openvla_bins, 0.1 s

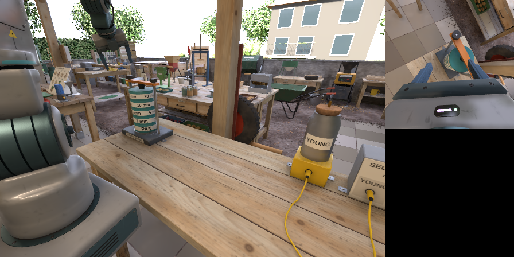R -311 -277 748, -1 57 82, 86 -41 29, 90. Base. Camera 408, -1 -92 -40

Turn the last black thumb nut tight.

done
